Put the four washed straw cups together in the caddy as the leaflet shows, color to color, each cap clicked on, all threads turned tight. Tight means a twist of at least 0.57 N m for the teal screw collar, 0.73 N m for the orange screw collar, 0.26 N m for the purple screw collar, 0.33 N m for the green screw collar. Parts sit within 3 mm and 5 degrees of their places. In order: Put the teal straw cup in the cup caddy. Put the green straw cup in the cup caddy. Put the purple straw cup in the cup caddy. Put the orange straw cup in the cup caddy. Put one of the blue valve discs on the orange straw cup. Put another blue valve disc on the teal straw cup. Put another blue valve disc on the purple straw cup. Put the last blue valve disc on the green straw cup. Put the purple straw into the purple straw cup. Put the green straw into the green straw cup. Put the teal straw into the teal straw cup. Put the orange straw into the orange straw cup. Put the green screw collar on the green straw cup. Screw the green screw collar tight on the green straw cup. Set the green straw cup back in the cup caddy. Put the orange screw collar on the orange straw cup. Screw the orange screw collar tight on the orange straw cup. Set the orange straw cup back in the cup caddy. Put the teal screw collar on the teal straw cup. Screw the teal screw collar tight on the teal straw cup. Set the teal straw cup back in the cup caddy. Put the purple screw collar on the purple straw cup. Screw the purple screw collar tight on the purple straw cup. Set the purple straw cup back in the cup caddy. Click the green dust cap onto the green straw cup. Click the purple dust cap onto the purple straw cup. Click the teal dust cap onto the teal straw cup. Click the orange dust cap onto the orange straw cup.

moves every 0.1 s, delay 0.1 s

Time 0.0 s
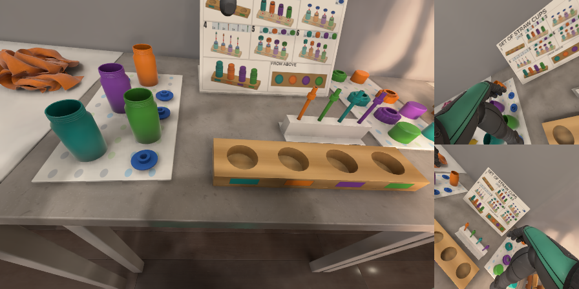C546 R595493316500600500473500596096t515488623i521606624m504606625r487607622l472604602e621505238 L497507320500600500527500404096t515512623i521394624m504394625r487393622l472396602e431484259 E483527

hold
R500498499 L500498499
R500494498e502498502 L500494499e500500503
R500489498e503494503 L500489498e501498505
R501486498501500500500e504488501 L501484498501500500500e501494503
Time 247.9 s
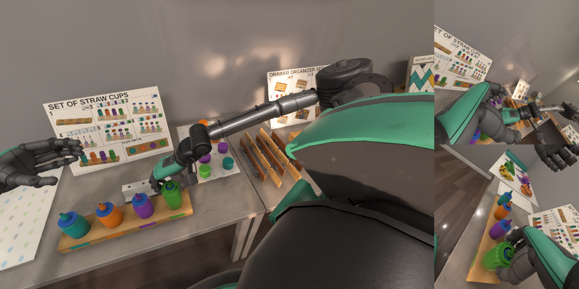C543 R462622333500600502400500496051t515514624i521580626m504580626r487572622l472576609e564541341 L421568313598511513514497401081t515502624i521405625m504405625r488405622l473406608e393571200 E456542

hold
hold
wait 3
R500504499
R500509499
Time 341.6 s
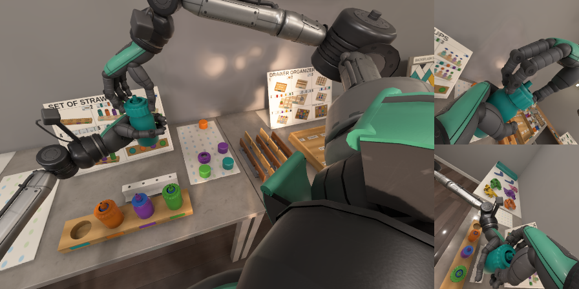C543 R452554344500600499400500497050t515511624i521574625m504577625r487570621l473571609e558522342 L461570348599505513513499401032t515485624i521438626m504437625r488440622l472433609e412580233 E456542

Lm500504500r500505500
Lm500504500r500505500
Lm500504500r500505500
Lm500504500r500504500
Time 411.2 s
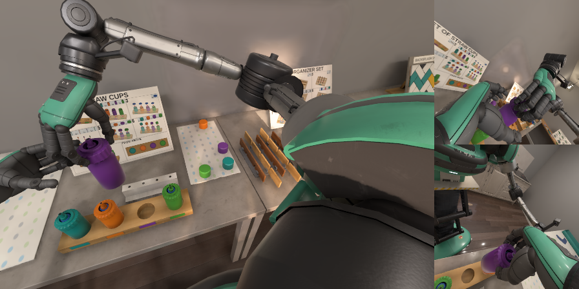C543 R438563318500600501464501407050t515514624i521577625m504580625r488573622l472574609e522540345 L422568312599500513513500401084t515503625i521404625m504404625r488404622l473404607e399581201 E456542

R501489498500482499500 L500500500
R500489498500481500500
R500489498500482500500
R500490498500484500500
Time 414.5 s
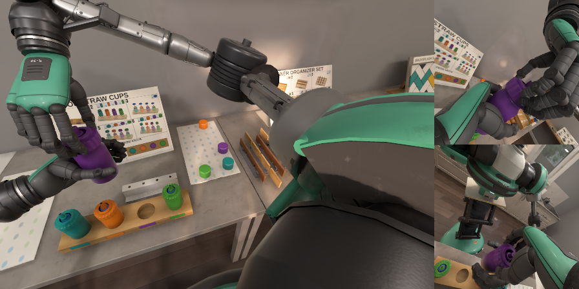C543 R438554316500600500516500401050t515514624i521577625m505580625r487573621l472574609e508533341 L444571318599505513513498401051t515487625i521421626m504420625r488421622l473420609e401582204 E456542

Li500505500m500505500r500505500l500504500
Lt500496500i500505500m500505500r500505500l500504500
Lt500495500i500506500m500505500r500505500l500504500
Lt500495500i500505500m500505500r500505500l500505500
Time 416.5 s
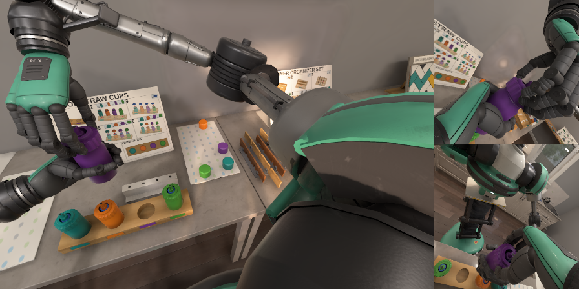C543 R438554316500600501516501401050t517514624i521577626m504580625r487572621l472574609e507533341 L444571318599505513513499401014t515474622i521440624m504450623r488443621l472426609e401582204 E456542

Li499514495l501502500
Lt502475492r500504499l501503500
Li500512497
hold
hold
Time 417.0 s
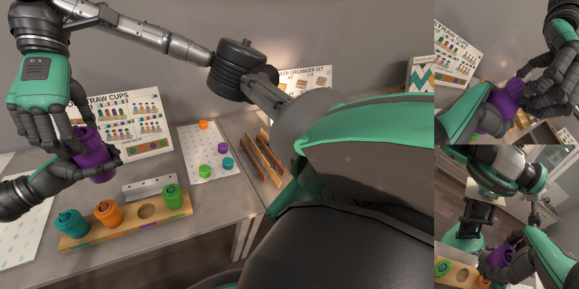C543 R438554316500600501516501401050t517514624i520577626m504579625r487572621l472574609e507533341 L444571318599505514514499401011t516472622i521441624m504451622r488445620l472428609e401582204 E456542

Rt497519497i500491499m501494499
Rt497515498i500493499r501498499
R501500499500508500500t496513498i500494499m501495499
R501500498500522500500t497512498r501499500 L500500500499499500500
R500499497501536500500t499512499i499496499m500496499r500499500 L501500501499497501500
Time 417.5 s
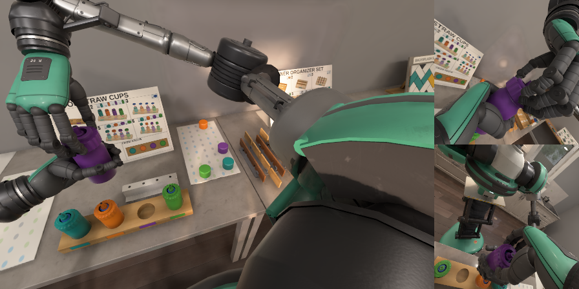C543 R438554316500600501506501400051t513513624i521577625m505579625r488573621l472574609e511534342 L444571318599505514514499401011t515472622i521441624m504451622r488445620l472428609e401582204 E456542

R500499497501547500500t501513499r500499500e541500512 L501499501500497501500
R500499497500552500500t502514499 L501500500500497500500t502474492m501503499r501505498
R499500497500554500500t503517498i499494499m500495499 L501500500499496500500
R497497497501555500500t503517498e536486504 L499498500500496500500
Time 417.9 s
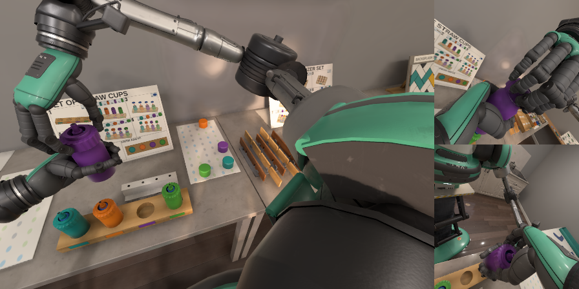C543 R438553315501600501448502414051t513513624i521577625m504580625r488574621l472574609e524532346 L444570318598506518518499402011t515473622i521441624m504451622r488445620l472428609e400582202 E456542

R497499496501554500500i499493500m501494499 L499499500500496500500
R497500497500554500500 L499500500499496500500
R497501498500554500500t502516498 L499501500499496500500
R496500499501555499500 L499500501500497500500
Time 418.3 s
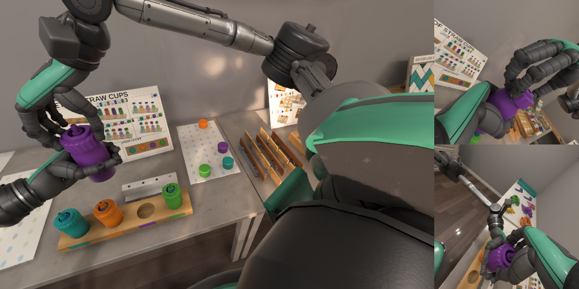C543 R436553314501600500401501489050t513513624i521577626m505580625r487574621l472574609e536525346 L444570319597506524524498403011t515473622i521441623m505451622r488445620l472428609e400582200 E456542

R496500500501555499500t503514498i499494499m500494499e476477495 L498500502500497500500
R496500501501555499500t503513498e467475492 L498500501499496500500
R497499501501555499500t504512499m500494499e458476488 L499499501499496500500
R497500501501551499500t501506500i500497500m500497500r500499500 L499500501500497501500
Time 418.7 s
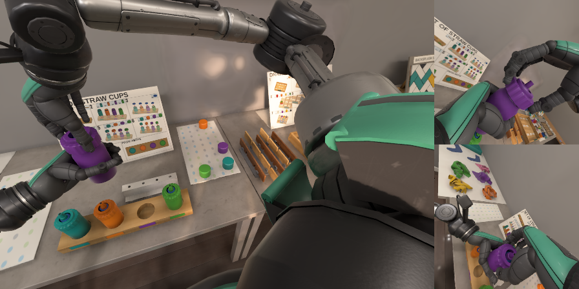C543 R434554315501600499425501566050t514514624i521578626m504581625r487574621l472574609e523516343 L444571319595505530530498405011t515473622i521441623m505451622r488445620l473429609e399582198 E456542

R498500501501543499500t499500500i500499500m501500500r500499500e464479484 L499499501500498501500
R499500501501530498500t499499500i500501500m500501500r500501500l500501500e476478485 L500500501499499500500
R500499500501514498500t500498500i500501500m500501500r500502500l500502500 L501499501499499500500
Rt500498500i500502500m500502500r500502500l500503500
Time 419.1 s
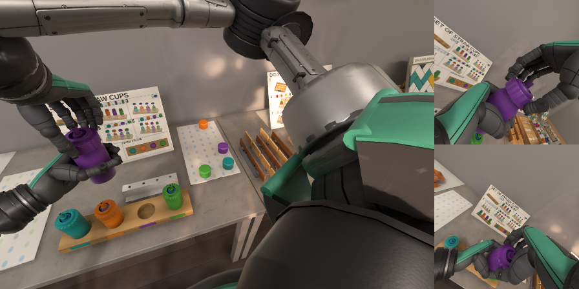C543 R434554315500600499467501595053t513513624i521579626m504582625r487576622l472575609e514510339 L443571320594505532533499405011t515473622i521441623m505451622r488445620l472429609e400581198 E456542

Rt500497500i500503500m500502500r500502500l500504500 Lt502474493i499512496r500503499
R501500500t501493500i500509500m500507500r501509500l500512500
Rt502495500m500508500r501510500l500512500
Ri500505500m500504500r501509500
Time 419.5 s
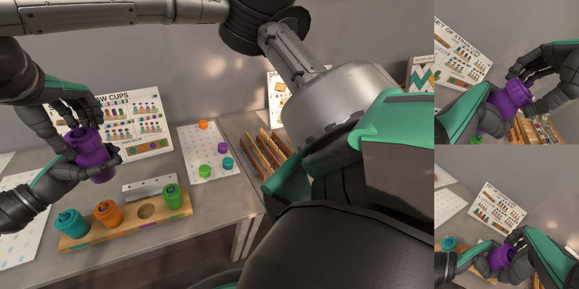C543 R434554315501600499470501595064t513508625i521585626m504588626r487583622l472585610e512510338 L443571320594506533533498406011t515473622i521442623m505451622r488445620l472429609e399581197 E456542

R501499500500500501500m500499500r500503500
R503499500499500503500i500499500m500497500
R504499499499493503500 L501500500500502500500
R503499499500480502500r500499500 L501500500500505500500
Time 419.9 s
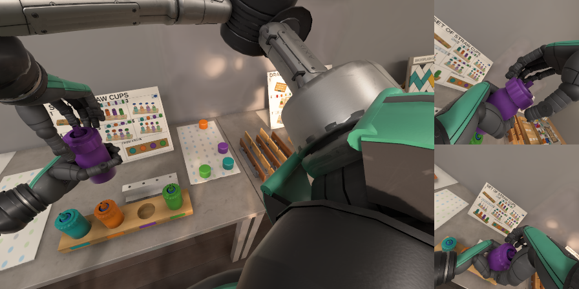C543 R434554315498600499469501595067t515506624i521588626m504588626r488589622l472589609e515510339 L443571320594506533533498406011t515473622i521442623m505451622r488445620l472429609e399581198 E456542

R503499499500467501500e531508511 L501500499500509500500
R503499499500457501500 L501500498499511500500t503474492i500511497l500502499
R503499499501452502500 L500499498499512500500
R503500499501451502500 L501499498500513500500
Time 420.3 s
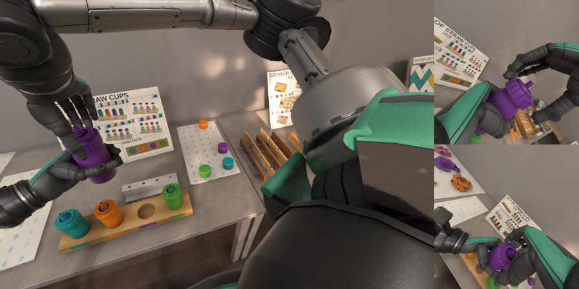C543 R435554314498600498425500566067t515506624i521587626m504588625r488588622l472589609e530517344 L444571319598506519519497402011t516473622i521442623m505451622r488445620l472430609e400582203 E456542

R504500500501451502500e532519505 L501499498500513500500
R503500501501451502500 L500499497500513500500t502475493i499511497l501502500
R503500501500450501500 L499499497500513500500
R502499502500450501500 L500499498500512500500
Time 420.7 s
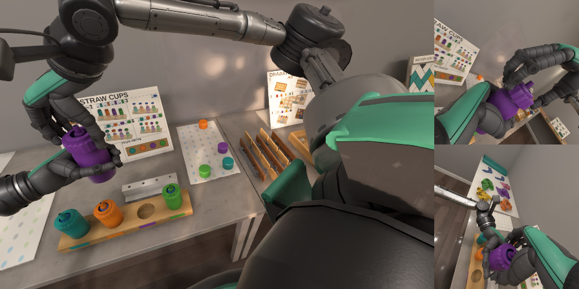C543 R437554314498600499400498498067t515506624i521587626m504588625r488588622l472589609e540525346 L444570317600505500500497400011t516473622i521441624m505451622r488445620l472430608e401581210 E456542

R501499502500451502500 L500500498500512500500
R501500502500451502500 L500500498499513500500
R502501502501450501500e471508500 L499500498499513500500
R501501502501450501500 L499500498500513500500
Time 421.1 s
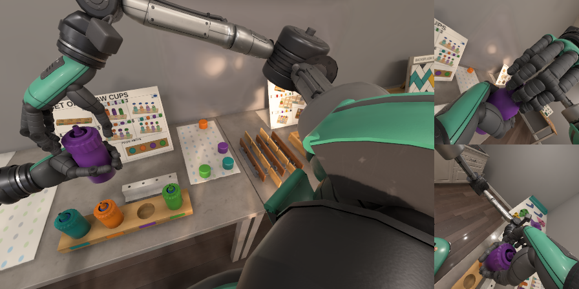C543 R437554315497600498422497438067t515506624i521587626m504588625r488588622l472589609e535530346 L444570315598505483483497401012t516473622i521441624m505451622r488445620l473430608e402580216 E456542

R500499502501451501500 L500500497500513500500
R500499502501451501500 L500499497500512500500
R500500502501454501500t500505500i500497500m500495500r500495500l500496500e457498488 L499499498500511500500
R499500502501461501500 L500499498500510500500
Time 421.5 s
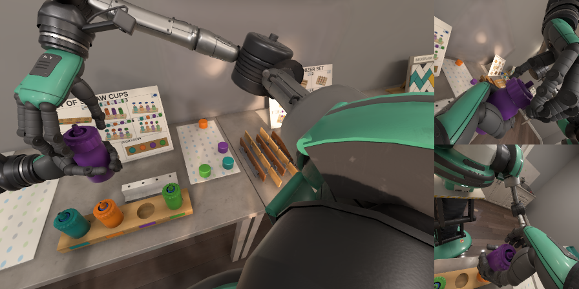C543 R438553316497600497485497401067t515506624i521587626m504588625r488588622l472589609e518532344 L444570313593505465465497406012t516473622i521441624m505451622r488445620l473430608e403577225 E456542

R500500501502473500500i500496500m500495500r500495500l500497500 L501499498500507500500
Rt500504500i500496500m500495500r500495500l500496500
R500500500501497500500t500504500i500496500 L500500500
Rt501500500i500500499m500499500r500497500l500496500
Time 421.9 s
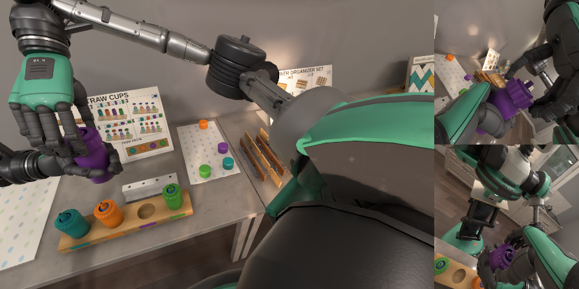C543 R438554317498600497525498403057t515511624i521583626m504582626r488582622l472584609e507532340 L443570312589504455455497411012t516473622i521441624m505451622r488445620l473430608e405575230 E456542

Rt501511499i500495499m500497499r500497500l500497500
Rt501523497i500490499m500494499
Rt501527495i499487499m500492498
R501499499500508499500t501520496i499491499 L500499500500498500500
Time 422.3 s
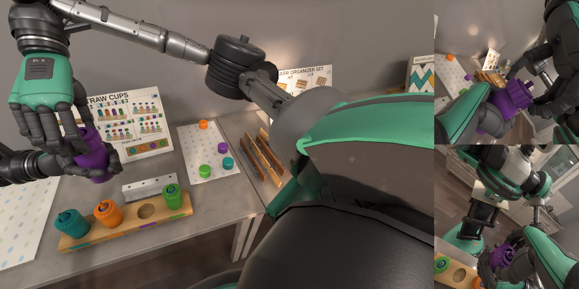C543 R438554317498600498526498403051t515515624i521579625m504582626r488578622l472579610e507531340 L443571312589504455455497411012t516473622i521441624m505451622r488445620l473431608e405575230 E456542

R501499498499522499500t501517497r500496500l500496500e520501508 L501499501500493500500
R501500497499536500500t500512498i500493499m500493499 L501500502500489501500
R502499497499547499500t500509499i500496500m500494499 L502500503500486501500
R501499497499552499500t500507500i500497500m500495500r500499500e548497511 L502499503500484500500e493508472
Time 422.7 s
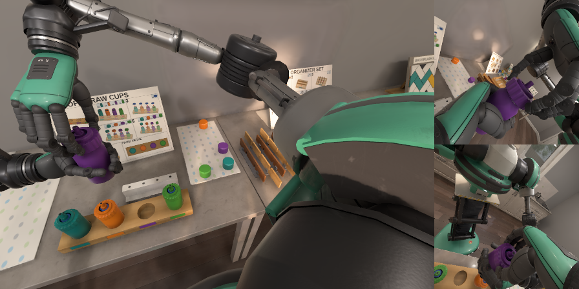C543 R438554316498600498487498401051t515514624i521578625m504581625r488575622l472576610e519533345 L444571314594505466466497406012t516473622i521441624m505451622r488445620l473430608e403578223 E456542

R500499497499553499500t500506500i500499500m500496500 L501499502500483500500
R499499496499554499500t500505500 L500499501500483500500
R498499497499554499500t500504499i500500501 L499499502500483500500
R498500498499553499500e526482498 L499500503500483500500
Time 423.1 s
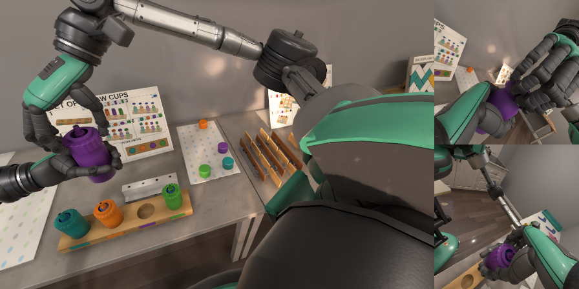C543 R437554315498600498419497441052t514513625i521579625m504581626r488576622l472576610e537529346 L444570316599505491491497400012t516473622i521441624m505451622r488445620l473430608e401581212 E456542

R498500498499552499500t501504500i500499500m500497500 L499500503500483500500
R498500498500552499500r500500499 L499499502500484500500
R497499499500553499500i500500499 L498499502501484500500
R496500500500550499500t500501500m500498500r500499500 L498499502501484500500
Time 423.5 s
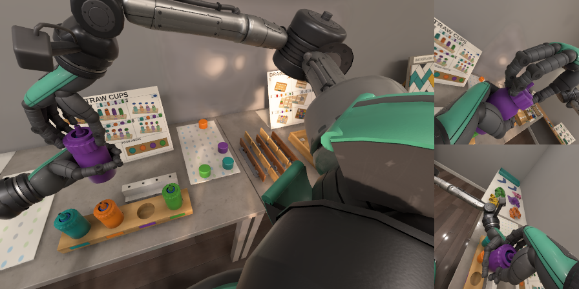C543 R436554314497600497401498515052t514513625i521578625m504581626r487577622l472576610e538520345 L444570318599506515515498401012t516473622i521441624m505451622r488445620l472430608e400582202 E456542

R497500500500543499500t500499500i500500501m500499500e472480494 L498499502500486500500
R498500501500531499500t500498500i500501501m500501500r500500501l500501500 L498499502500490500500
R499500501500515499500t500497500i500502501m500501500r500501500l500502500
R501501501501498499500t500497500i500503500m500502500r500501500l500503500 L500500501499501500500
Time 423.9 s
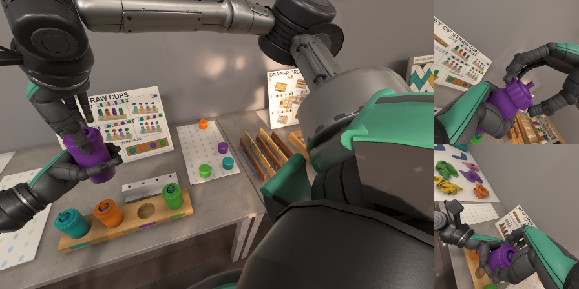C543 R435554314496600498424499565054t514513625i521580626m504583626r487579623l472576610e529515344 L443570320594506533533499406012t515473622i521441624m505451622r488445620l472430608e400581198 E456542

R503500500501481500500t500496500i500503500m500502500r500502500l500504500 L501500500499507500500
R504500500501466500500t500494499i500507499m500505499r501508500l500511500 L501500499500511500500
R504500501501454501500t500496500m500505499r501509499l500511500e526517504 L501500498500514500500
R503500501501449501500r500507499e522518504 L502500497499516500500
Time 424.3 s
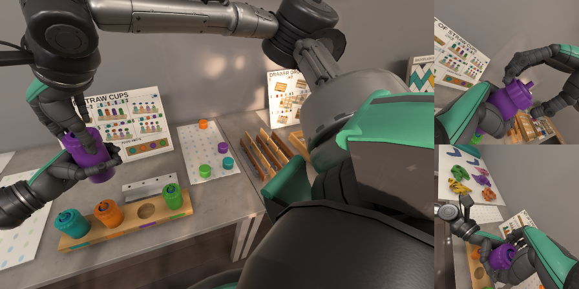C543 R436554314498600498409499542062t514508624i521584626m504587626r487582623l472582610e535518345 L443571319597506524525498403012t515473622i521441624m505451622r488445620l472430608e400582200 E456542

R503499502501449502500i500501500m500499500r500502499 L501499497499517500500
R502500502501449502500t501500500 L500500497500517499500
R501500502501447501500 L499500497500516499500
R501500503501446501500 L499500497499516500500
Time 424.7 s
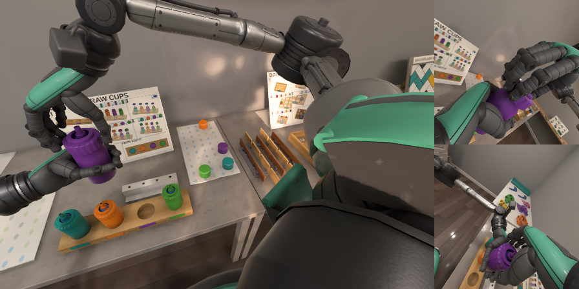C543 R437555314498600498409497458067t515506624i521588625m504588625r488588621l472588610e537528346 L444571316600505497497497400012t515473622i521441624m505451622r488445620l472431608e402582212 E456542

R501500503500446501500e465509499 L500499497499517500500
R501500502500447501500 L500499497500517500500e500489527
R501500502501446501500 L500500497500517500500
R500500502502449501500t500504500i500496500m500496500r500495500l500499500 L499499497500516500500
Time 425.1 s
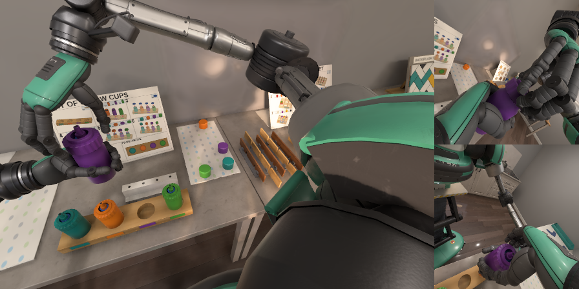C543 R438554316498600497458496409067t515506624i521587626m504588625r488588621l472588610e525531346 L444570314597504475475497403012t515473622i521441624m505452622r488445620l472431608e402579220 E456542

R499500502501456501500t500505500i500495500m500495500l500498500 L499499497500513500500
R500500501501468500500t500505500m500495500r500495500l500499499e471494489 L500499498500510501500
R501500500502484499500t500505500i500495500m500495500r500495500
R501499500t500499500i500500499m500499500l499502498 L501499499
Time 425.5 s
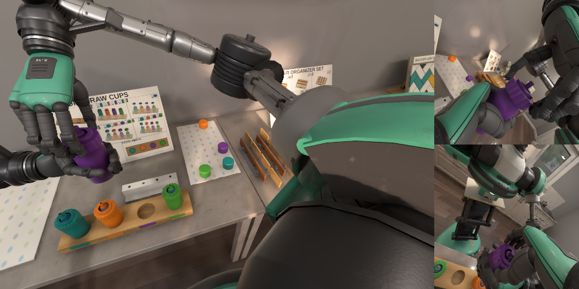C543 R438554316498600497524497403057t515511624i521583626m504583625r488583621l473583611e508530341 L443570313589504455455496411012t515473622i521441624m505452622r488445620l472431608e405574230 E456542

Rt500508500i500496500m500498500r500495500l499497498 L501499499500500500500
R500500500500500500500t501519497i500491499m500495499l499495498
Rt502529494i499485498m500492498 L500500500
Rt501523496i499489499l500499500
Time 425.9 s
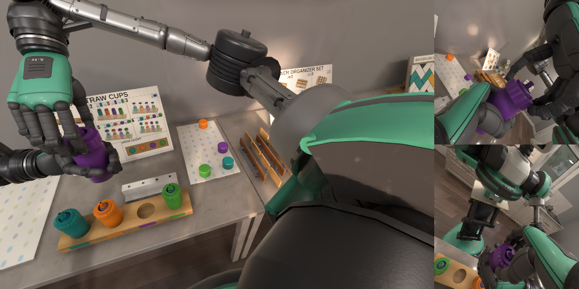C543 R438554317498600497526498403051t516515624i521579625m504582625r488577621l472579609e507530340 L443570312589504455455496411012t515473622i521441624m505452622r488445620l472431608e404574230 E456542

Rt500519497m500491499r500496500l500497500
Rt500513498i500492499m500493499
Rt500508499i500495499m500495499r500499500
R501499500500501500500t500506500i500496500
R501499499500512500500t500505500i500498500m501496500 L500499501500496500500
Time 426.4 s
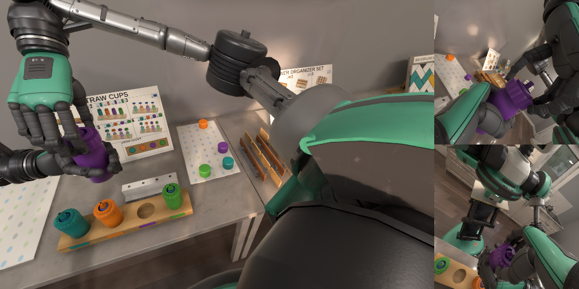C543 R438554317498600497526498403051t515514624i521579625m504581625r488576622l472576609e507530340 L443570312589504455455497411012t515473622i521441624m505452622r488445620l472431608e404574230 E456542

R501500499500526500500t500505500m501497500 L501500501500492500500
R501500498499539499500t500505500i500499500 L502500502500488501500
R501500497499549499500e544500512 L501499502500485501500
R501499497499553499500 L501499502501483500500
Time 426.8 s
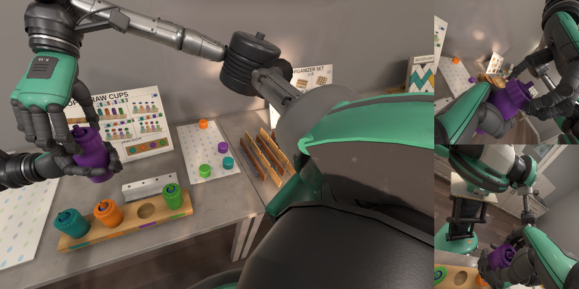C543 R438554316498600498491498400052t515513625i521579625m504581626r488576621l472576609e516531344 L444570313594505465465496406012t515473622i521441624m505452622r488445620l472431608e403577225 E456542

R500499496499554499500t501506499 L501499502501483500500
R499501496499554499500 L500502502500483500500
R498499497499554499500e533483499 L499500502500483500500
R498500498499553499500t502506500 L499500503500483500500e494504475
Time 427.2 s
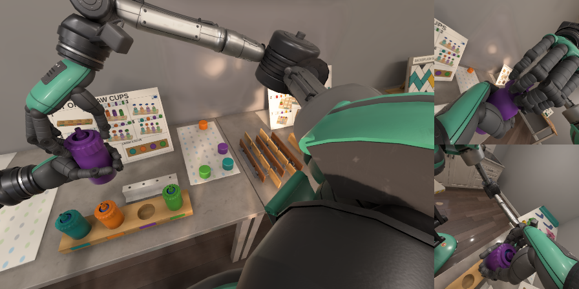C543 R437555315498600498416497446052t514513624i521579625m505581626r488576621l472576609e537528346 L444571316600505492493497400012t515473622i521441624m505452622r488445620l472431608e401582211 E456542

R498500498499552499500 L499500503500483500500
R497498498499552499500 L499497502500483501500
R497501499499553499500t501504500m499496500 L499500502500483501500
R497500500500548499500t500502500m500498500r500499500 L498499502501485500500
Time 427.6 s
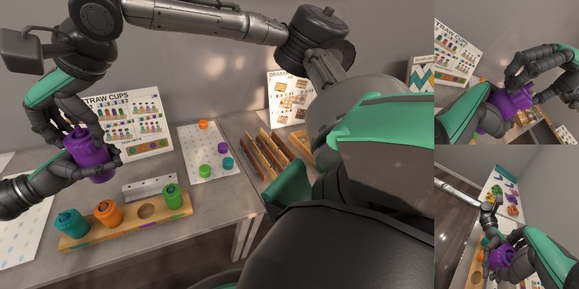C543 R436554314498600497402498521051t515514625i521579625m505582626r488577622l472576609e537519345 L444571318598506518518498402012t515473622i521441624m505452622r488445620l472431608e400582201 E456542

R497500500500540499500t500499500i500501500m501500500r500499500 L498499502500488500500
R498501501501526499500t500498500m500501500r500501500l500501500 L498500502500492500500
R499500501501511499500t500497500i500503500m500502500r500501500l500502500
R501500500501493500500t500497500i500503500m500502500r500502500l500503500e506498500 L500500500499503500500
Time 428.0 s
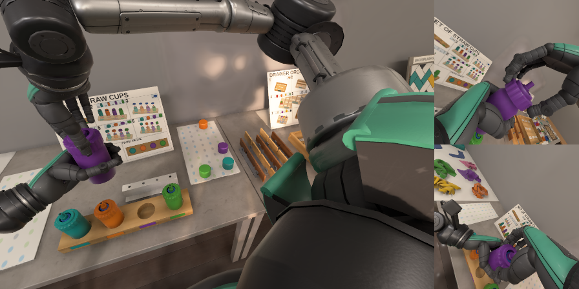C543 R435555314497600498424499565054t515513625i521580625m505584626r487579622l472576609e529514343 L443571320594506533533499406012t515473622i521441624m505452622r488445620l472431608e399581197 E456542

R503500500501476500500t500496500i500504500m500503500r500504500l500505500 L501499499499508500500
R504500500501462500500t500494500i500506500m500506499r500509500l500511500 L502499499500512499500
R504500500501452501500m499504499r500509500 L502500498500515499500
R503500502501448502500t500497500m499501500r500505500l501505500 L501500498499517500500
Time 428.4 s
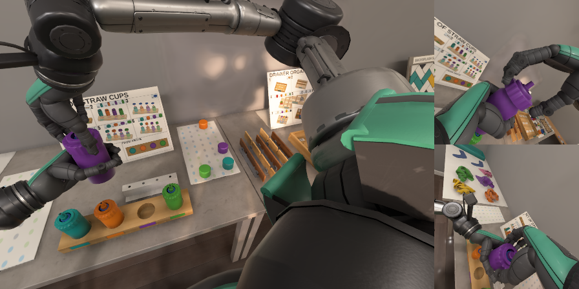C543 R436555314498600498407499537062t515509625i521584625m505587626r487583622l472583609e536517345 L443571319597506523523498403012t515473622i521441624m505452622r488445620l472431608e400582201 E456542

R503500502500448502500m499498500 L500499497499517500500
R502500502500449501500m500498500 L500499497500516500500
R501499502501448501500l500501500e482513502 L500500497500516500500
R501500502501446502500 L500500496500517500500
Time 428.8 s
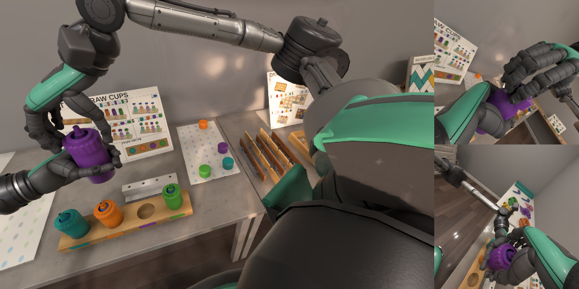C543 R437555314498600498412497453067t515506625i521587625m504588625r487588622l473588609e536528346 L444571316600505495495497400012t515473622i521441624m505452622r488445620l472431608e401581212 E456542

R501500503501446502500 L499500496500517500500
R501500503501446501500l500501500e457505495 L499499497499517500500
R501500503501446501500i500499500l500499500 L500499498499517500500
R500500502501451500500t500504500i500495500m500495500r500496500l500495500 L500499497500515500500
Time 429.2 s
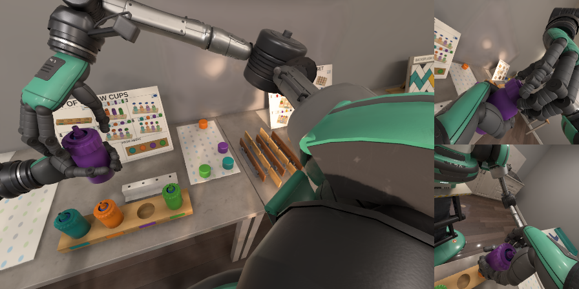C543 R438554316497600498474497404067t515506625i521587625m504587625r487588622l473590609e519530344 L444570314595504470470496405012t515473622i521441624m505452622r488445620l472431608e403577224 E456542

R499501501501459500500 L499499497500512500500
R500500500501473500500t500504500i500495500m500495500r500496500l500495500 L500499498500508500500
R501500500501488500500t500504500i500496500m500495500r500495500l500497500
Rt500504500r500495500 L501500500500501501500
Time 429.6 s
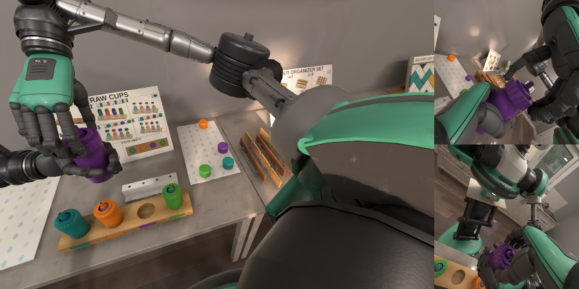C543 R438554316498600496525497403057t515510625i521582625m504582625r487584622l473583609e508531341 L443570312589504455456497410012t515473622i521441624m505452622r488445620l472431608e405575230 E456542

Rt500504500m500499500
Rt500505500i500497500m500499500r500494500l500496500
Rt501514498i500492499m500496499l500495500
Rt502523496i499488498m500492498
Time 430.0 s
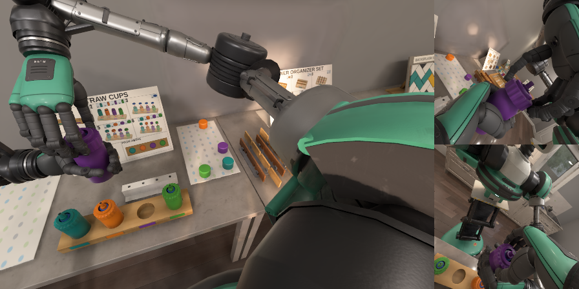C543 R438554317498600497526498403053t515512625i521579625m504581625r487579622l473581609e507531340 L443570312589504455455496411012t516473622i521441624m505452622r488445620l472431608e405575230 E456542

R500499499500509499500t502520497i499490499m500493499e508496503 L500500500500497500500
R501499498500523499500t501517498i499490499m500492499r500497500l500497500 L501500501500493500500
R501499498500537499500t500513498i500492499m500494499 L502499502500488500500t503475494i499511497m500504498r500502500
R501500497499547499500t500509499i500494499m500495499r500498499e544501513 L502500502500485500500e492508474
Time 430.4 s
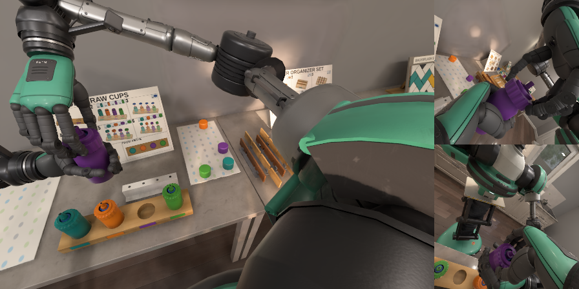C543 R438555316498600498503498400051t515514624i521578625m504580625r487575622l473576609e515531343 L444571313592505461462496408011t515473622i521441624m505452622r488445620l472431608e404577226 E456542

R501499497499552499500t500507500i500496500m500496500 L501499502500484500500
R500499497499554499500t500506500i500497500 L501499502500483500500
R499499497499554499500t501505500i500498500m500497500r500501500e542488502 L500499502501483501500
R499499497500554499500t501504500i500499500 L499499502500483501500t503474493r500504499
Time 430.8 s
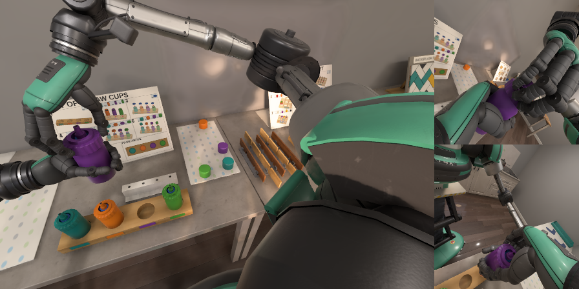C543 R437555315498600497431497427052t514512625i521577625m504580625r487574621l473575609e534528346 L444570315599505485485497401012t516474623i521440624m505452622r488445621l472431608e401580214 E456542

R498499497500553499500t501503500m500498500 L499500502500483500500
R497499498499552499500r500501500 L499499502501483500500
R497500499499552499500t501502500i499500500 L499499502500483500500
R497500499500553499500 L499499503500483500500
